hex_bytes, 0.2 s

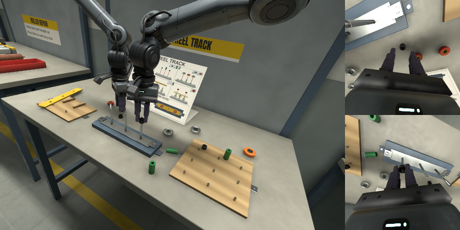R -67 293 472, 0 100 0, -100 0 -2, 18. L -191 352 644, 1 100 0, -52 0 86, 38. Base. Camera 1255, 7 49 87, 99 -14 0

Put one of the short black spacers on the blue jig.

7FD801977800800800FFA8067FA8B9800800800974800800800
